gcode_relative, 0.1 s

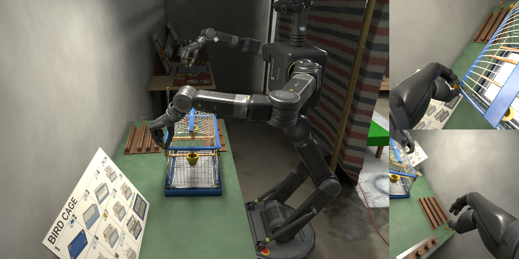R 491 -291 375, 26 22 -94, 72 60 35, 17, tips 15 31 124, 24 63 125, 7 63 125, -10 41 65, -21 39 60. L 568 380 243, 0 0 -100, -90 43 0, 7, tips 15 -36 124, 24 -59 125, 6 -57 126, -10 -43 56, -22 -42 51. Base. Camera 443 1301 752, 1 -90 -44, -100 0 -2

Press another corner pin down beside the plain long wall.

T1 G91 G1 X0.0 Y0.0 Z0.0 A0.0 B0.0 C0.0 S17.0
T2 G91 G1 X0.0 Y0.0 Z0.0 A0.0 B0.0 C0.0 S8.1
T2 M100 (thumb) -0.9 7.2 1.1
T2 M100 (index) 1.0 -4.1 1.0
T2 M100 (middle) 0.0 -4.0 1.0
